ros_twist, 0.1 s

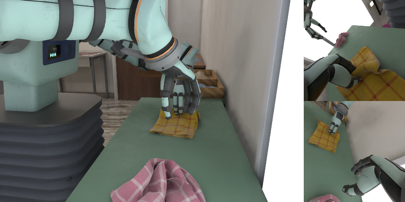R 474 -226 142, -1 0 -100, 70 71 -1, 39, tips 13 14 105, 18 65 105, 4 65 105. L 463 62 40, 0 0 -100, 5 100 0, 1, tips 13 -35 103, 18 -48 105, 3 -49 104. Base. Camera 489 -668 297, -15 95 -29, 99 15 -1

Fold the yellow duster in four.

right_twist: {linear: {x: 0.000, y: 0.000, z: 0.000}, angular: {x: 0.00, y: 0.00, z: 0.00}}
right_gripper: {position: 0.039}
right_thumb: {thumb_x: 0.000, thumb_y: 0.000, thumb_z: 0.000}
right_index: {index_x: 0.000, index_y: 0.000, index_z: 0.000}
right_middle: {middle_x: 0.000, middle_y: 0.000, middle_z: 0.000}
left_twist: {linear: {x: -0.002, y: 0.001, z: 0.093}, angular: {x: 0.01, y: -0.02, z: 0.08}}
left_gripper: {position: 0.000}
left_thumb: {thumb_x: 0.000, thumb_y: 0.000, thumb_z: 0.000}
left_index: {index_x: 0.000, index_y: 0.000, index_z: 0.000}
left_middle: {middle_x: 0.000, middle_y: 0.000, middle_z: 0.000}
cmd_vel: {linear: {x: 0.000, y: 0.000}, angular: {z: 0.00}}
